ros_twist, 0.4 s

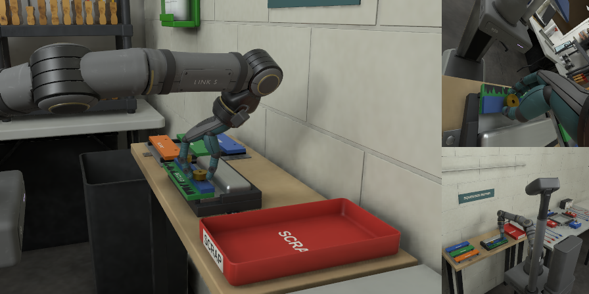R 493 -67 61, 0 0 -100, -76 65 0, 22, tips 13 22 104, 20 55 105, 6 58 105. Base. Camera 245 -834 342, 34 90 -27, 94 -35 0

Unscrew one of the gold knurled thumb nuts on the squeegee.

twist: {linear: {x: -0.001, y: 0.002, z: 0.000}, angular: {x: 0.00, y: -0.01, z: -1.98}}
gripper: {position: 0.033}
thumb: {thumb_x: -0.001, thumb_y: -0.018, thumb_z: 0.001}
index: {index_x: -0.001, index_y: 0.015, index_z: 0.000}
middle: {middle_x: 0.000, middle_y: 0.013, middle_z: 0.000}
cmd_vel: {linear: {x: 0.000, y: 0.000}, angular: {z: 0.000}}
